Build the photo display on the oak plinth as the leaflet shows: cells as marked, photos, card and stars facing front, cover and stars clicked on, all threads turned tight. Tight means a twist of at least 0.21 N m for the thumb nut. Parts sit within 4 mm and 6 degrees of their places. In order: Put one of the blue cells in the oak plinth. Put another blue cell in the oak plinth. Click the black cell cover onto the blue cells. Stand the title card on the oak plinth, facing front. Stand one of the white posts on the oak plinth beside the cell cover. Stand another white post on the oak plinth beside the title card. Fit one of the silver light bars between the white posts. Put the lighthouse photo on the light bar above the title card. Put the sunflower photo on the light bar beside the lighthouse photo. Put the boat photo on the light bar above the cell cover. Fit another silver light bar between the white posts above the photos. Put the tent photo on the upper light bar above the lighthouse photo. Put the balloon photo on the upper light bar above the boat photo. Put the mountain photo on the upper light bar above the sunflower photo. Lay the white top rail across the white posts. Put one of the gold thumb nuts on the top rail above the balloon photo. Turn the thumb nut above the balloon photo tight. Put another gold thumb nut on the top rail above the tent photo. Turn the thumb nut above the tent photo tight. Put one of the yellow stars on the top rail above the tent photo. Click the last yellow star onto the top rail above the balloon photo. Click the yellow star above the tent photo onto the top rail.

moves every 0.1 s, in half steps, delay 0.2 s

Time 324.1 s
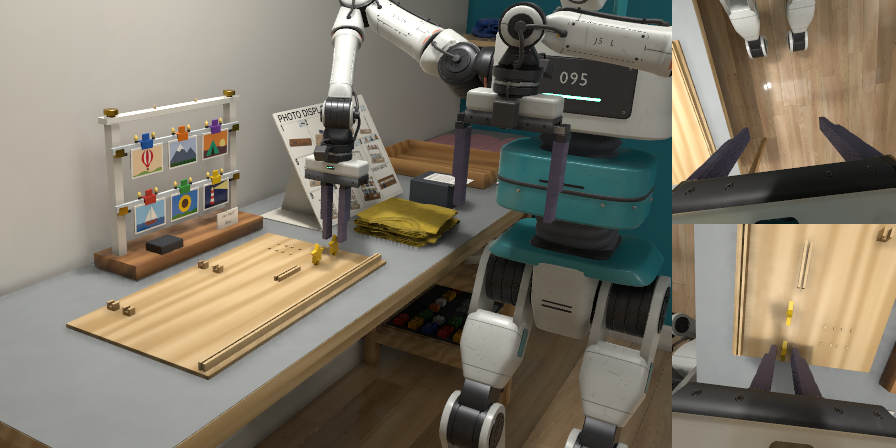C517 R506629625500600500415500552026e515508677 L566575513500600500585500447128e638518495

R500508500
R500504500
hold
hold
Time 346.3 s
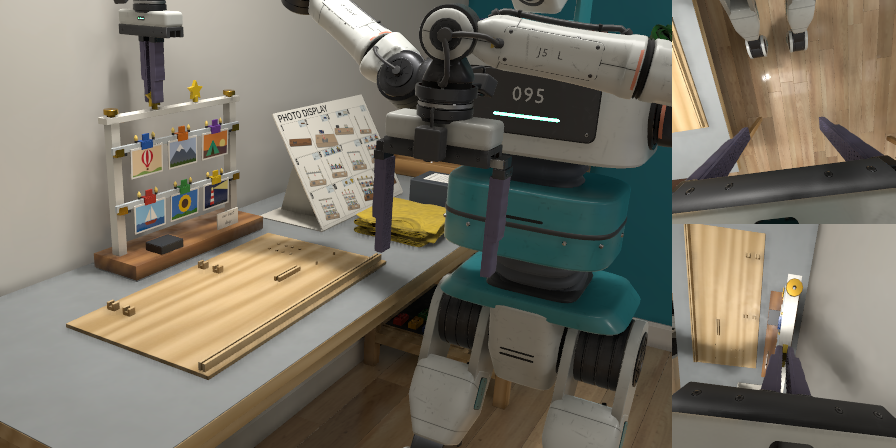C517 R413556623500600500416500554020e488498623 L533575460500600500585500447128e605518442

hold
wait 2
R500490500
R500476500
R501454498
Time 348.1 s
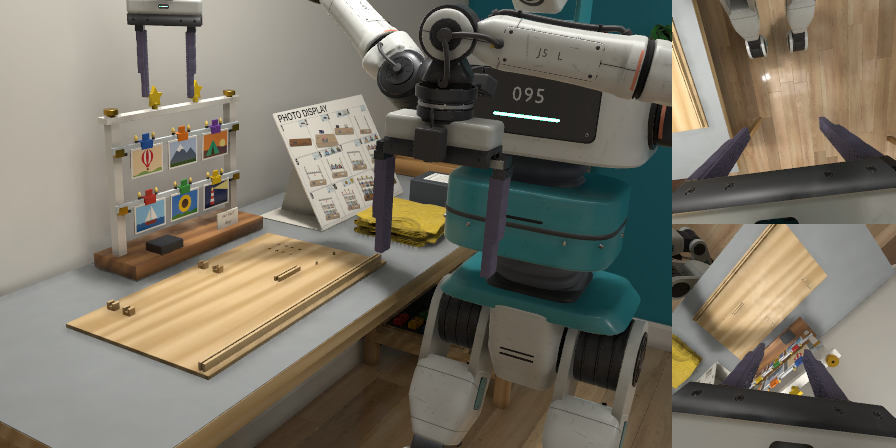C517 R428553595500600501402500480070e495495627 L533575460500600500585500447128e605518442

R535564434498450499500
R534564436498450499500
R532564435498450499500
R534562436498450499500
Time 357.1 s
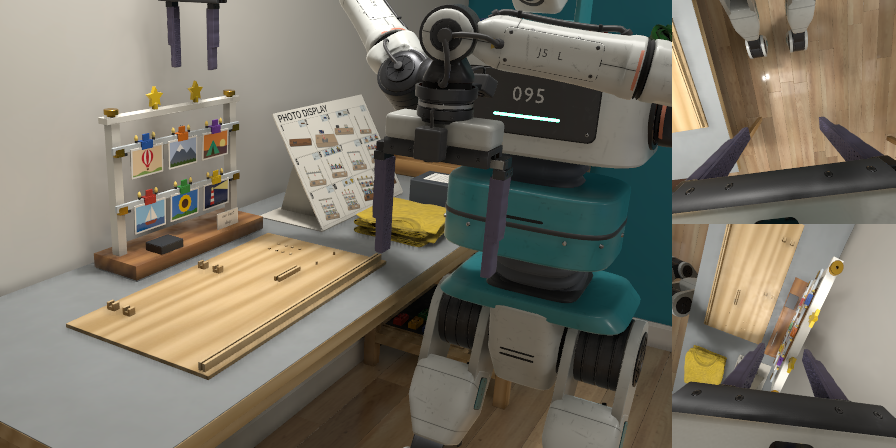C517 R432540630500600501402500522070e506489629 L533575460500600500585500447128e605518442

R514552415497456501500
R513556417497456501500
R514558418498456499500e491512503
R514558418498456499500
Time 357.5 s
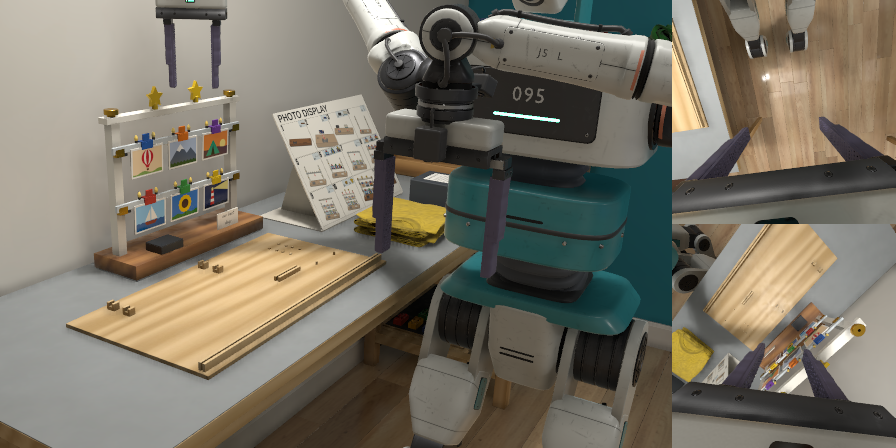C517 R435548613500600501400500491070e507491631 L533575460500600500585500447128e605518442

R514556418498458499500
R513556417497458501500
R513556417497456501500
R514556418500456500500
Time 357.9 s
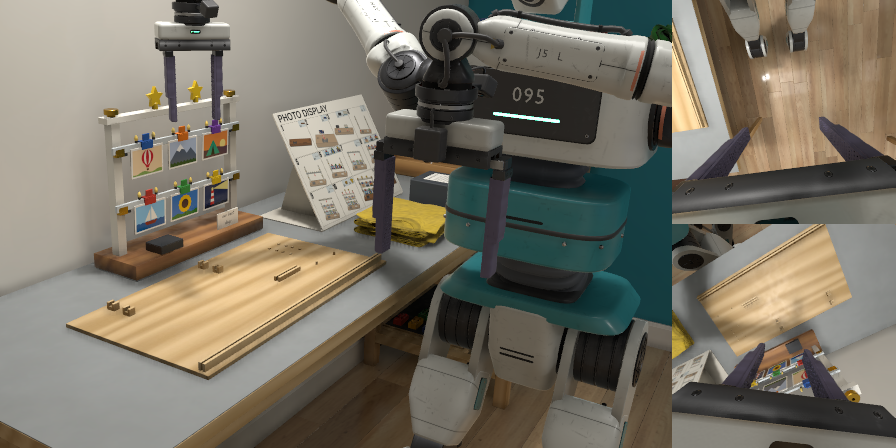C517 R439562593500600501411500455070e502495631 L533575460500600500585500447128e605518442

R514556418500456500500
R514556422498458499500
R512550429498462499500
R510538446500472500500
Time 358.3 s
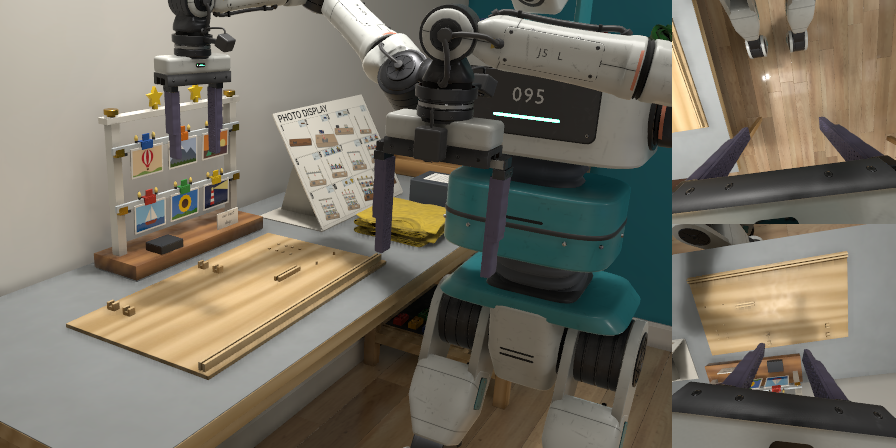C517 R442575575500600501431500427070e492501628 L533575460500600500585500447128e605518442

R506524466499482502500
R502510482497490501500
hold
hold
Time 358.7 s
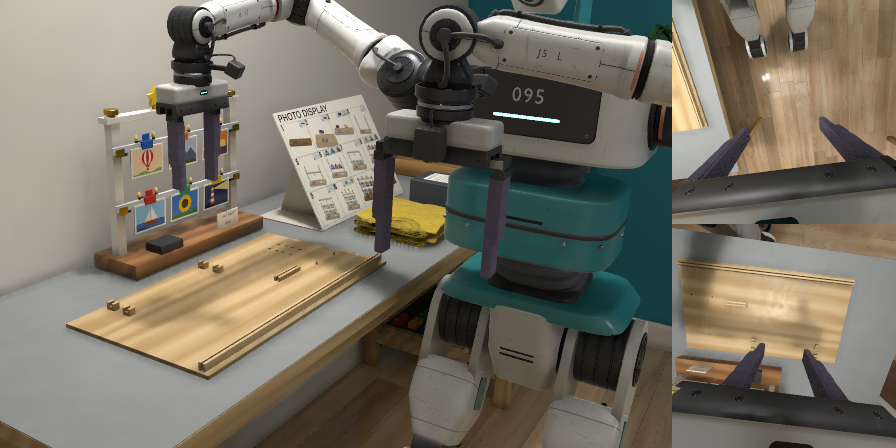C517 R444582564500600500447500415070e486505625 L533575460500600500585500447128e605518442

hold
hold
hold
hold
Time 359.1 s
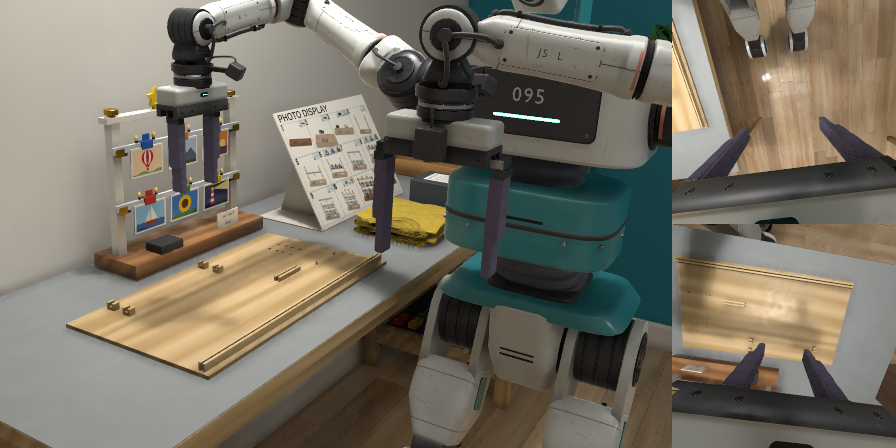C517 R443582564500600500447500415070e486505625 L533575460500600500585500447128e605518442

hold
hold
hold
hold
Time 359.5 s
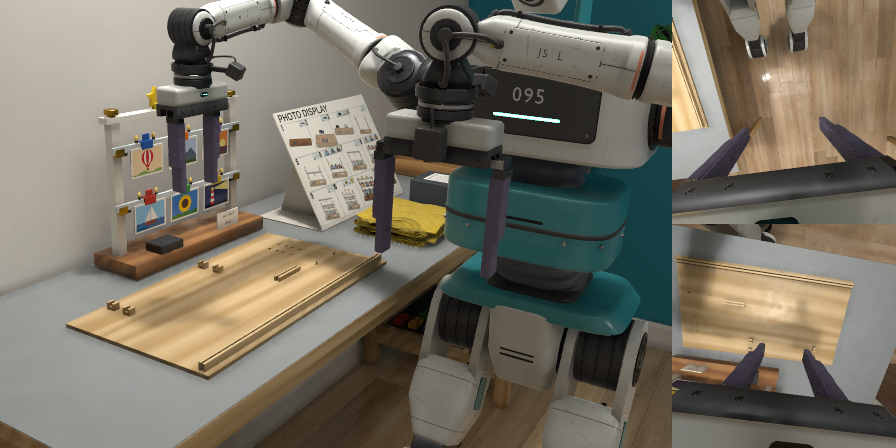C517 R443582564500600500447500415070e486505625 L533575460500600500585500447128e605518442

hold
hold
hold
hold
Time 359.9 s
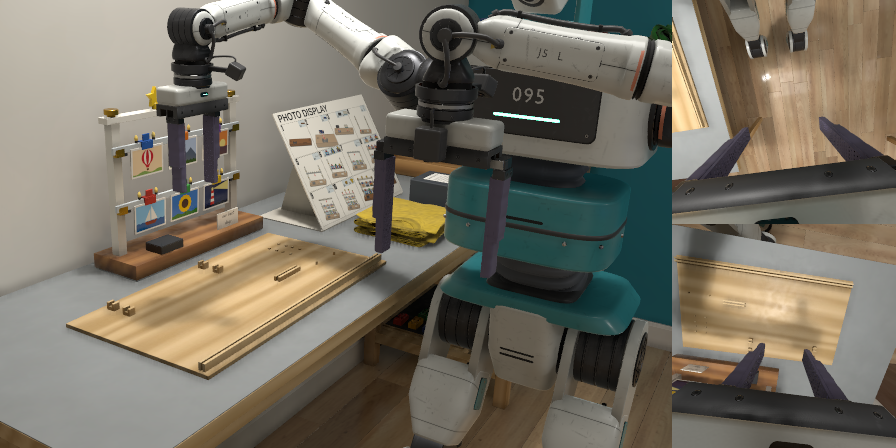C517 R443582564500600500447500415070e486505625 L533575460500600500585500447128e605518442

done
